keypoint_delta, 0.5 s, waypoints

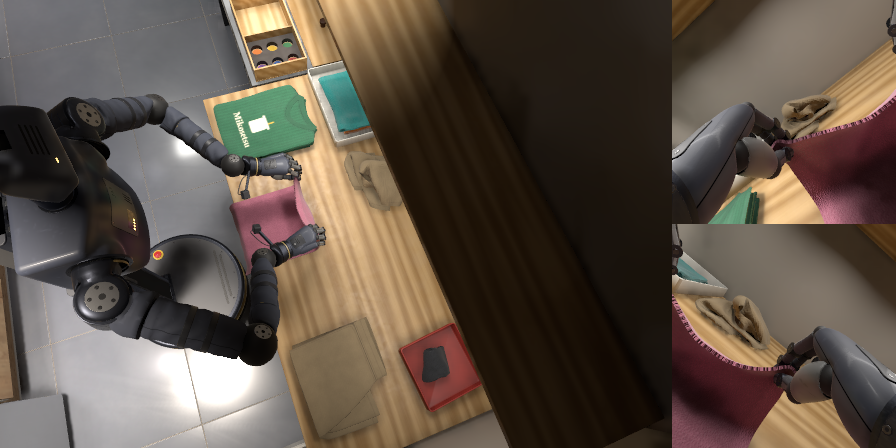R 26 1260 384, 46 83 30, 70 -55 45, 0, tips 16 45 122, 23 56 126, 5 55 124, -13 51 122, -27 53 109. L -50 1258 586, 55 83 8, -82 55 -13, 0, tips 17 -48 121, 22 -57 125, 3 -56 124, -13 -51 122, -27 -54 109. Base. Camera 2136, 7 95 32, 100 -7 0

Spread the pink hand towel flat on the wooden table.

R451522479509494506508492505t505533478i497478489m501491495r500501500l500500500 L449523480511493503510491503t504469480i497523489m501509495r500500500l500500500 B500500500
